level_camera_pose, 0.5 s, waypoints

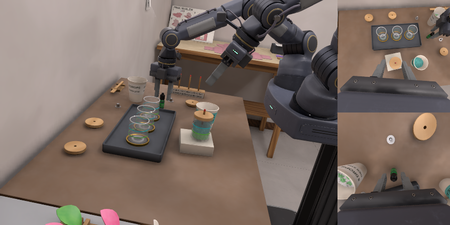R 27 408 1133, 0 100 0, 92 0 -40, 40. L 154 232 833, -45 88 15, 32 0 95, 45. Base. Camera 462, 5 39 92, 99 -12 0
R507602533500600500592500460040 L538558458455588515532500595045 B500500500

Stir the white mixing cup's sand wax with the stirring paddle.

R509587533
